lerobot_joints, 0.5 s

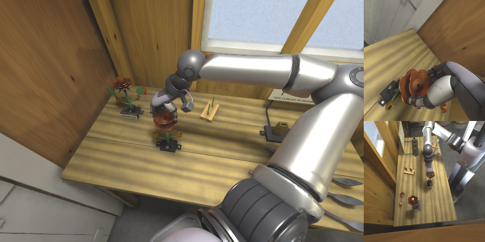R joints 151 67 39 123 -64 -56 -5, 410 -152 1055, -10 -7 -99, 65 75 -12, 31, tips 13 10 105, 13 70 105, 5 37 60, -8 34 54. Torso joints 780. Base. Head -31 53. Camera 115 -40 1445, 52 -31 -80, -51 -86 0
{"j1.pos": 151.4, "j2.pos": 66.7, "j3.pos": 39.0, "j4.pos": 123.1, "j5.pos": -64.4, "j6.pos": -55.7, "j7.pos": -4.8, "grip.pos": 38, "thumb_x.pos": 12.7, "thumb_y.pos": 10.0, "thumb_z.pos": 104.7, "index_x.pos": 12.7, "index_y.pos": 69.9, "index_z.pos": 105.2, "middle_x.pos": 5.2, "middle_y.pos": 36.5, "middle_z.pos": 60.5, "ring_x.pos": -8.3, "ring_y.pos": 33.9, "ring_z.pos": 53.7, "t1.pos": 779.9, "forward.pos": 0.0, "left.pos": 0.0, "turn_left.pos": 0.0, "pan.pos": -30.6, "tilt.pos": 52.7}

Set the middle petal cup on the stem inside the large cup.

{"j1.pos": 150.8, "j2.pos": 66.6, "j3.pos": 38.5, "j4.pos": 123.3, "j5.pos": -65.0, "j6.pos": -55.0, "j7.pos": -4.8, "grip.pos": 34, "thumb_x.pos": 12.7, "thumb_y.pos": 12.3, "thumb_z.pos": 104.7, "index_x.pos": 12.9, "index_y.pos": 68.0, "index_z.pos": 105.3, "middle_x.pos": 5.2, "middle_y.pos": 36.5, "middle_z.pos": 60.6, "ring_x.pos": -8.3, "ring_y.pos": 33.9, "ring_z.pos": 53.8, "t1.pos": 780.0, "forward.pos": 0.2, "left.pos": -0.1, "turn_left.pos": 0.0, "pan.pos": -30.6, "tilt.pos": 52.6}
